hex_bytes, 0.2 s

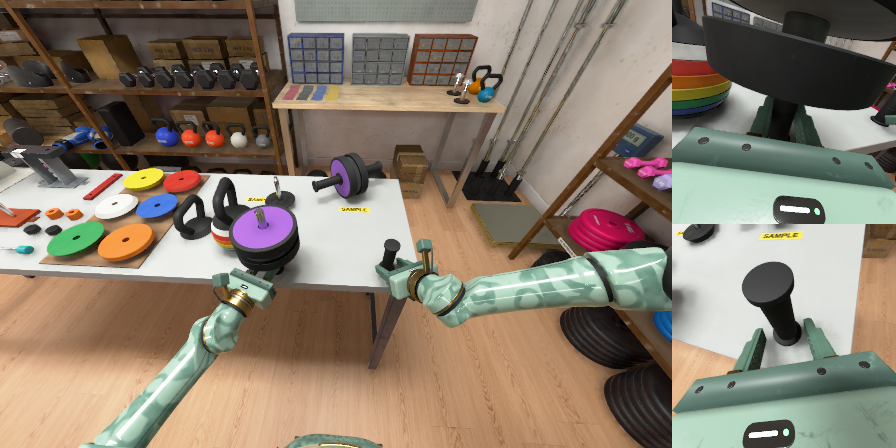R 143 517 361, -30 58 76, 93 0 37, 54. L -164 494 372, 40 -1 92, 92 1 -40, 29. Base. Head 4 45. Camera 546, 0 71 71, 100 0 0

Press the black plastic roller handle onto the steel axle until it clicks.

8207FC877800800800830800800800800800800FD6800800800800800
